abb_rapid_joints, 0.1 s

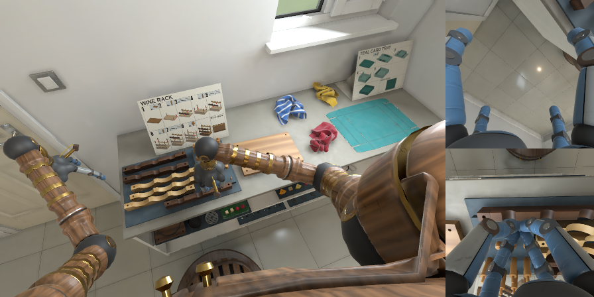R joints 55 39 -106 118 38 -103 20, 471 -84 104, -1 -1 -100, 71 71 -1, 5, tips 0 -12 179, 12 0 179, 0 12 179, -12 0 179. L joints 17 22 8 91 -3 -113 64, 639 480 124, 0 0 -100, 0 -100 0, 195, tips 0 110 179, 110 0 179, 0 -110 179, -110 0 179. Torso joints 549. Base. Head -18 56. Camera 105 -21 941, 53 -17 -83, -30 -95 0
T_ROB_R: MoveAbsJ [55.3,38.9,-106.0,118.2,38.1,-102.8,19.7], vmax, fine, tool0;
T_ROB_R: g_MoveTo 5.2;
T_ROB_R: Set_thumb [0.0,-12.5,178.9];
T_ROB_R: Set_index [12.3,-0.3,179.0];
T_ROB_R: Set_middle [0.0,12.3,178.7];
T_ROB_R: Set_ring [-12.4,-0.3,179.0];
T_ROB_L: MoveAbsJ [17.3,22.3,8.0,90.7,-3.3,-112.6,64.0], vmax, fine, tool0;
T_ROB_L: g_MoveTo 195.4;
T_ROB_L: Set_thumb [0.0,109.8,178.8];
T_ROB_L: Set_index [109.7,0.0,178.9];
T_ROB_L: Set_middle [0.0,-109.7,178.8];
T_ROB_L: Set_ring [-109.8,0.0,178.8];
Set_torso [549.1];
Set_base [0.0,0.0,0.0];
Set_head [-17.6,56.1];

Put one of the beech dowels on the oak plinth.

T_ROB_R: MoveAbsJ [48.5,36.7,-103.2,115.7,36.7,-103.0,22.1], vmax, fine, tool0;
T_ROB_R: g_MoveTo 3.8;
T_ROB_R: Set_thumb [0.0,-11.9,179.1];
T_ROB_R: Set_index [11.6,-0.3,179.0];
T_ROB_R: Set_middle [0.0,11.9,178.9];
T_ROB_R: Set_ring [-11.4,-0.3,179.1];
T_ROB_L: MoveAbsJ [17.3,22.3,8.0,90.8,-3.3,-112.7,64.0], vmax, fine, tool0;
Set_base [-0.1,0.0,0.0];
